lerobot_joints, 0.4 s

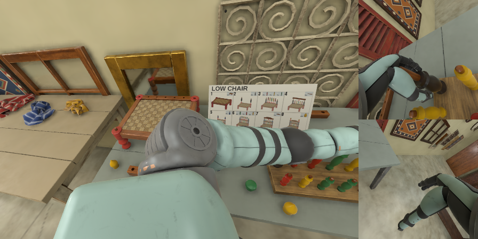R joints 65 -13 31 113 47 -164 51, 534 -212 333, -1 0 -100, 100 0 -1, 81, tips 13 -10 103, 18 89 104, 3 90 105. L joints 66 17 -7 42 27 -75 49, 726 239 130, 0 0 -100, -96 -27 0, 49, tips 12 -8 104, 20 -70 106, 5 -70 105. Torso joints 232. Base. Head 81 43. Camera 79 82 641, 2 72 -69, 98 -15 -14
{"right_j1.pos": 65.0, "right_j2.pos": -13.1, "right_j3.pos": 30.8, "right_j4.pos": 113.2, "right_j5.pos": 46.9, "right_j6.pos": -164.3, "right_j7.pos": 50.8, "right_grip.pos": 100, "right_thumb_x.pos": 12.6, "right_thumb_y.pos": -10.3, "right_thumb_z.pos": 103.3, "right_index_x.pos": 17.8, "right_index_y.pos": 89.0, "right_index_z.pos": 104.3, "right_middle_x.pos": 3.4, "right_middle_y.pos": 89.6, "right_middle_z.pos": 105.3, "left_j1.pos": 65.5, "left_j2.pos": 17.1, "left_j3.pos": -7.1, "left_j4.pos": 41.8, "left_j5.pos": 27.3, "left_j6.pos": -74.8, "left_j7.pos": 49.0, "left_grip.pos": 61, "left_thumb_x.pos": 12.4, "left_thumb_y.pos": -8.3, "left_thumb_z.pos": 104.4, "left_index_x.pos": 19.9, "left_index_y.pos": -70.0, "left_index_z.pos": 105.6, "left_middle_x.pos": 5.3, "left_middle_y.pos": -70.5, "left_middle_z.pos": 104.9, "t1.pos": 232.5, "forward.pos": 0.0, "left.pos": 0.0, "turn_left.pos": 0.0, "pan.pos": 81.2, "tilt.pos": 43.0}

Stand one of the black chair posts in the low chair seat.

{"right_j1.pos": 65.0, "right_j2.pos": -13.1, "right_j3.pos": 30.8, "right_j4.pos": 113.1, "right_j5.pos": 46.9, "right_j6.pos": -164.3, "right_j7.pos": 50.8, "right_grip.pos": 100, "right_thumb_x.pos": 12.6, "right_thumb_y.pos": -10.3, "right_thumb_z.pos": 103.3, "right_index_x.pos": 17.8, "right_index_y.pos": 89.0, "right_index_z.pos": 104.3, "right_middle_x.pos": 3.4, "right_middle_y.pos": 89.6, "right_middle_z.pos": 105.3, "left_j1.pos": 64.9, "left_j2.pos": 17.0, "left_j3.pos": -6.8, "left_j4.pos": 43.6, "left_j5.pos": 27.5, "left_j6.pos": -76.2, "left_j7.pos": 49.5, "left_grip.pos": 62, "left_thumb_x.pos": 12.4, "left_thumb_y.pos": -7.5, "left_thumb_z.pos": 104.4, "left_index_x.pos": 19.9, "left_index_y.pos": -70.2, "left_index_z.pos": 105.6, "left_middle_x.pos": 5.3, "left_middle_y.pos": -70.5, "left_middle_z.pos": 104.9, "t1.pos": 232.5, "forward.pos": 0.0, "left.pos": 0.0, "turn_left.pos": 0.0, "pan.pos": 81.1, "tilt.pos": 43.0}
